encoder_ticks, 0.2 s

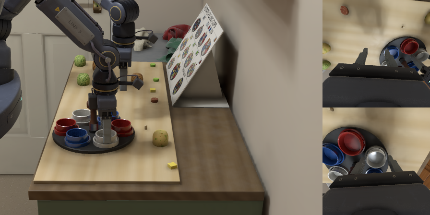R joints -9 36 -14 103 -18 43 3, 465 -228 53, -1 0 -100, 14 -99 0, 67. L joints -27 51 2 77 -21 64 39, 510 -17 118, 0 0 -100, -1 -100 0, 51. Torso joints 527. Base. Camera 531 -1518 682, 6 92 -39, 100 -5 3
1945,2455,1889,3218,1847,2536,2080,67,1738,2625,2065,2924,1809,2775,2491,51,527,0,0,2048

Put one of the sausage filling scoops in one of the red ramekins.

1945,2429,1893,3194,1852,2585,2066,67,1774,2598,2060,2951,1805,2763,2456,51,527,0,0,2048
